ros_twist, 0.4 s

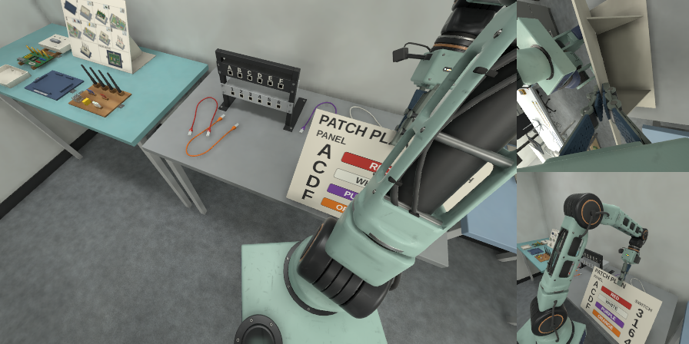R 304 -229 260, -44 22 -87, 78 -39 -50, 2. Base. Camera -11 131 642, 53 -3 -85, -6 -100 0

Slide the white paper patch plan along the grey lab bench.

twist: {linear: {x: -0.099, y: -0.153, z: -0.006}, angular: {x: 0.00, y: 0.00, z: 0.00}}
gripper: {position: 0.000}
cmd_vel: {linear: {x: 0.000, y: 0.000}, angular: {z: 0.000}}
